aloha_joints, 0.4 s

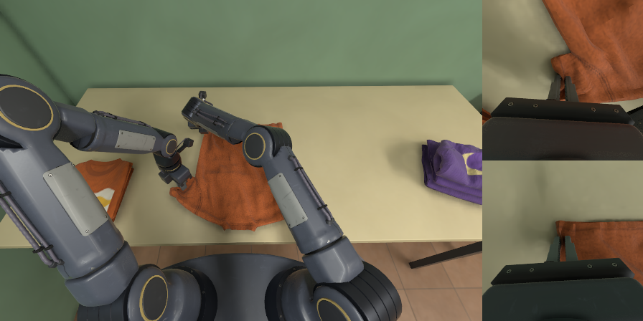R joints -27 88 17 32 -63 57 54, 691 139 17, 50 -4 -86, 0 -100 5, 9. L joints 5 35 4 113 -33 39 -13, 413 210 14, -4 -4 -100, -62 -78 5, 9. Torso joints 477. Base. Head 0 54. Camera 45 1 680, 58 0 -81, 0 -100 0
[0.084, 0.606, 0.062, 1.968, -0.572, 0.678, -0.231, 0.08, -0.475, 1.532, 0.305, 0.563, -1.104, 0.988, 0.947, 0.09, 0.477, 0.000, 0.000, 0.000, -0.002, 0.949]

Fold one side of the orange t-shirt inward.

[0.078, 0.606, 0.060, 1.978, -0.575, 0.670, -0.222, 0.04, -0.464, 1.525, 0.302, 0.584, -1.104, 0.975, 0.953, 0.04, 0.476, 0.000, 0.000, 0.000, -0.002, 0.947]
